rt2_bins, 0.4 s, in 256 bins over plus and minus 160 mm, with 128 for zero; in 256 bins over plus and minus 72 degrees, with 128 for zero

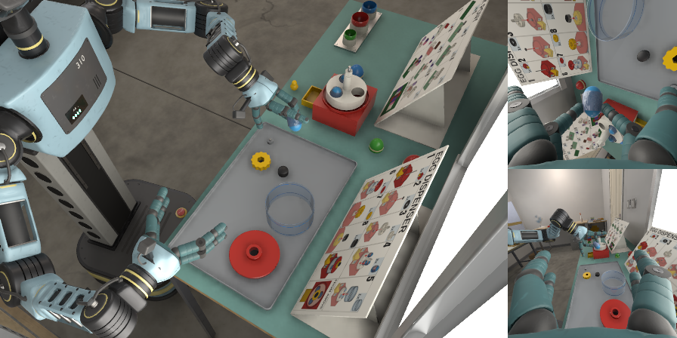R 532 -244 330, 21 98 -7, 97 -21 -13, 112, tips 19 -66 131, 19 66 131, -19 66 131, -19 -66 131. L 608 109 221, 67 -4 -74, -71 25 -66, 112, tips 19 92 115, 19 -93 114, -19 -19 131, -19 20 131. Base. Camera 822 -546 1061, -24 50 -83, 94 34 -7

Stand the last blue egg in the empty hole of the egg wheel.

0 128 128 128 128 128 128 0 128 128 128 128 128 128 128 128 128 128 128 128 160 197 135 159 139 95 0 128 128 128 128 128 128 128 128 128 128 128 128 128 128 128
